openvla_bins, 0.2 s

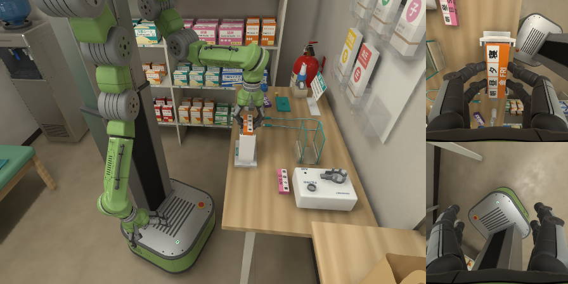R -247 348 985, 28 63 72, -85 51 -11, 126, tips 18 -74 147, 18 74 147, -18 74 147, -18 -74 147. L 133 -72 960, 2 75 66, -99 -6 9, 30, tips 18 23 146, 18 -24 146, -18 -24 146, -18 23 146. Base. Camera 1508, -3 -75 -66

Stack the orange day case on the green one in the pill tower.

128 128 128 128 128 128 255 128 128 128 128 128 128 128 128 128 128 128 128 128 139 138 128 128 128 31 128 128 128 128 128 128 128 128 128 128 128 128 128 128 128
